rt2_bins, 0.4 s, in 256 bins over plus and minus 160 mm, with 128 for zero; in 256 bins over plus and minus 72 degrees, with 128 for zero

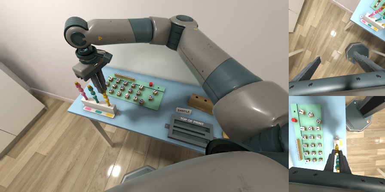R 540 34 215, 0 0 -100, -65 76 0, 15. L 424 458 389, 0 0 -100, 0 -100 0, 128. Base. Camera 125 -23 650, 57 -21 -80, -35 -94 0

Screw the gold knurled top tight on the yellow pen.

0 127 128 128 128 128 93 236 128 128 128 128 128 128 0 128 128 128
